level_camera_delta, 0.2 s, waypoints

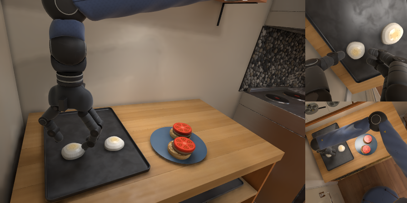R -185 347 424, 0 100 1, 100 0 -5, 62, tips 0 -43 169, 15 42 171, -15 42 171. Base. Camera 1282, 6 41 91, 99 -14 0

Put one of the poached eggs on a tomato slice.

R499500500500500500499t500500500i500499499m500500500 B500500500
